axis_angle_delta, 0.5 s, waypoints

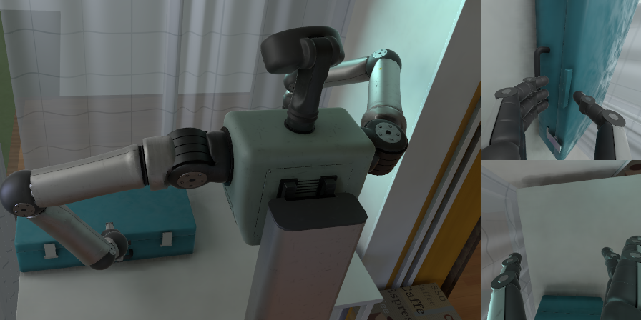R 565 -258 279, 8 -18 -98, -100 -1 -8, 126, tips 0 -75 145, 23 100 131, 0 74 147, -23 101 130. L 346 394 134, 72 0 -70, 70 1 72, 39, tips 0 29 145, 23 -28 147, 0 -28 146, -23 -28 147. Base. Camera -788 444 1320, 75 -29 -59, -26 -96 13

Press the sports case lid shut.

right position: 0.0 0.0 0.0; thumb: 0.0 -0.1 0.0; index: 0.0 0.3 -0.2; middle: 0.0 0.0 0.0; ring: 0.0 0.1 -0.1
left position: -2.8 0.1 1.8; rotation: 0.00 1.00 0.00 6.8; gripper: 5.1; thumb: 0.0 0.6 0.0; index: 0.0 -0.5 0.0; middle: 0.0 -0.5 0.0; ring: 0.0 -0.6 0.0
base: 0.0 0.0 0.0
